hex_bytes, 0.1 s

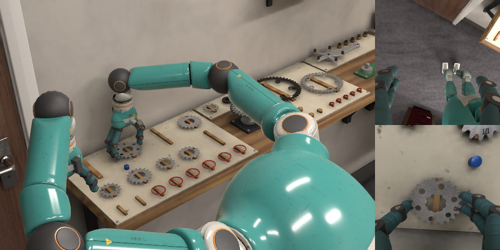R -237 1051 1544, -2 100 -1, -69 -2 -72, 81, tips 0 -52 145, 12 46 147, -12 46 147. L -279 808 980, 0 100 0, 50 0 87, 126, tips 0 75 145, 12 -74 147, -12 -74 147. Base. Camera 1913, -3 53 85, 100 5 0

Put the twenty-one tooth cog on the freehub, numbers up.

8037FA7EC800800800794800800800800800800800800800800800800800800800000800800800800800800800800800800800800
